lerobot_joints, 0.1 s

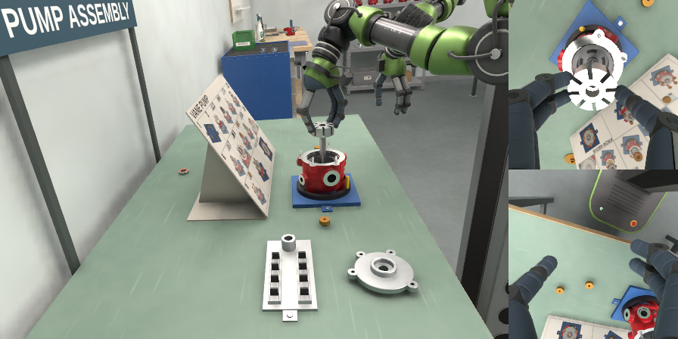R joints -63 -45 130 -34 -107 -59, 161 -194 1000, 0 0 -100, -47 88 0, 82, tips 0 -51 145, 12 49 146, -12 49 146. L joints -43 -13 117 -40 -97 -104, 348 63 1032, 0 -1 -100, 76 65 -1, 46, tips 0 32 145, 12 -31 146, -12 -31 146. Torso joints 842. Base. Camera 328 933 1319, 20 -89 -41, -98 -18 -9
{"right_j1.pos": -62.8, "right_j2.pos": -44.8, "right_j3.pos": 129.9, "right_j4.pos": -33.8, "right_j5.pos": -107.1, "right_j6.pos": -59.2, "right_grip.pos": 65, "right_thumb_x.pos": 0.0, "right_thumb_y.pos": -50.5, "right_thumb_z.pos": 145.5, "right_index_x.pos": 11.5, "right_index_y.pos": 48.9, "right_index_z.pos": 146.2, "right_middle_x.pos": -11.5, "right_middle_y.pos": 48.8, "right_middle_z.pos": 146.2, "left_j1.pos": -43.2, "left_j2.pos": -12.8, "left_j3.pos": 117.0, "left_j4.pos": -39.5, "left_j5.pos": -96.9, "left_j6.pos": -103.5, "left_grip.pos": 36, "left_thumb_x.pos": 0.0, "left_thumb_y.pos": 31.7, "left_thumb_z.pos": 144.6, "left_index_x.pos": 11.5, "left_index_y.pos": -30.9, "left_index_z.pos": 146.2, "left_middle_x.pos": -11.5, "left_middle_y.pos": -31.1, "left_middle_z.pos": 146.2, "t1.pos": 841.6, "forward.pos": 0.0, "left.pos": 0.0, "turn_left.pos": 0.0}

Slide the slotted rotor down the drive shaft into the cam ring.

{"right_j1.pos": -62.8, "right_j2.pos": -44.8, "right_j3.pos": 129.9, "right_j4.pos": -33.8, "right_j5.pos": -107.1, "right_j6.pos": -59.2, "right_grip.pos": 66, "right_thumb_x.pos": 0.0, "right_thumb_y.pos": -50.3, "right_thumb_z.pos": 145.4, "right_index_x.pos": 11.5, "right_index_y.pos": 49.2, "right_index_z.pos": 146.2, "right_middle_x.pos": -11.5, "right_middle_y.pos": 49.2, "right_middle_z.pos": 146.2, "left_j1.pos": -43.4, "left_j2.pos": -12.9, "left_j3.pos": 116.5, "left_j4.pos": -39.5, "left_j5.pos": -96.6, "left_j6.pos": -103.0, "left_grip.pos": 25, "left_thumb_x.pos": 0.0, "left_thumb_y.pos": 11.4, "left_thumb_z.pos": 139.5, "left_index_x.pos": 11.5, "left_index_y.pos": -13.2, "left_index_z.pos": 141.4, "left_middle_x.pos": -11.5, "left_middle_y.pos": -13.9, "left_middle_z.pos": 142.3, "t1.pos": 841.7, "forward.pos": 0.1, "left.pos": 0.0, "turn_left.pos": 0.0}
